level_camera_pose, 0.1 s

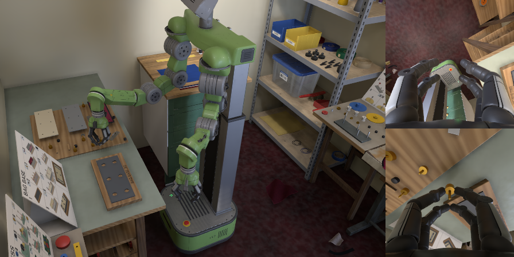R -431 1129 1362, -3 99 -17, 99 0 -16, 14, tips 18 -14 147, 18 16 147, -18 7 144, -18 -7 144. L 20 1086 976, 0 100 0, -99 0 11, 40, tips 18 28 147, 18 -28 146, -18 -28 146, -18 28 146. Base. Camera 2031, 3 60 80, 100 -4 0
R392782591497599483599500484014t500500500i500500500m500500500r500500500 L505772494500600500401500511040t500500500i500500500m500500500r500500500 B500500500

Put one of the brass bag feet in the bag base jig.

R401782580499599483600500494000t500506498i500490497
